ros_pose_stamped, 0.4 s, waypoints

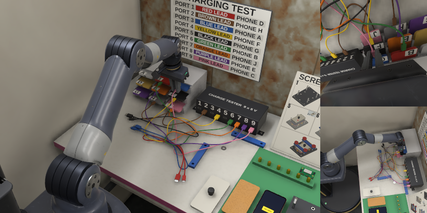R 714 96 108, 20 -1 -98, 0 100 -1, 11. Base. Camera -325 -537 980, 65 44 -62, 55 -83 -2
pose: {position: {x: 0.7144, y: 0.0958, z: 0.1080}, orientation: {x: -0.001, y: 0.995, z: -0.003, w: 0.100}}
gripper: {position: 0.0107}
base: {forward: 0.0000, left: 0.0000, turn_left: 0.000}

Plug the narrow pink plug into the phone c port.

pose: {position: {x: 0.7234, y: 0.0953, z: 0.1084}, orientation: {x: -0.001, y: 0.995, z: -0.003, w: 0.103}}
gripper: {position: 0.0000}
base: {forward: -0.0001, left: 0.0000, turn_left: 0.000}
